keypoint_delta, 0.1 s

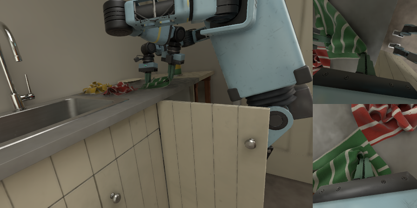R -68 137 978, -13 97 -20, -82 0 57, 3. L 66 96 877, -19 96 20, 79 27 -55, 2. Base. Camera 1064, -3 26 96, 99 12 0

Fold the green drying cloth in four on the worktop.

R500505500496500502503500497 L497488499502500500509504495 B500500500
